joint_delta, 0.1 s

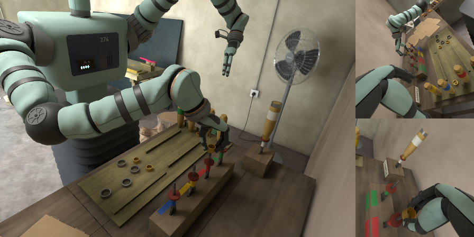R joints 68 20 -39 78 74 -89 40, 583 24 168, -2 1 -100, 76 65 -1, 16, tips 13 24 104, 20 53 105, 6 52 105. L joints 140 30 139 104 38 101 2, 418 384 277, 0 0 -100, -42 91 0, 81, tips 13 10 103, 20 -89 104, 5 -89 105. Torso joints 252. Base. Camera 778 -379 491, -54 69 -48, 77 64 5

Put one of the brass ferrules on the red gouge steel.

R490498497499489513493485t501510497i499494498m500496499 Lt500500500i500500500m500500500
